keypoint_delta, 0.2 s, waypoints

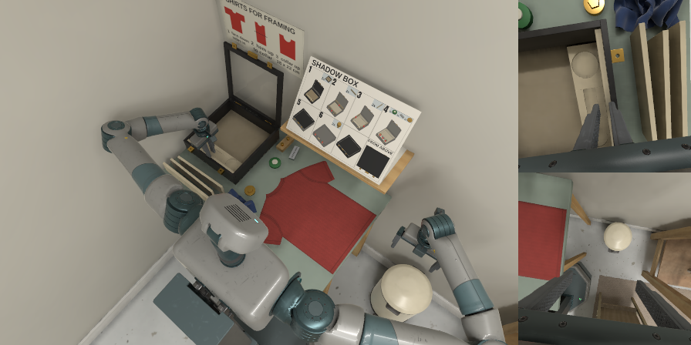R 411 1286 381, 0 100 0, 78 0 -63, 128. L -358 1465 956, 0 100 0, -64 0 -76, 19. Base. Camera 1565, -8 87 49, 100 9 0

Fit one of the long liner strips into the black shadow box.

R500500501 L505499506 B500500500
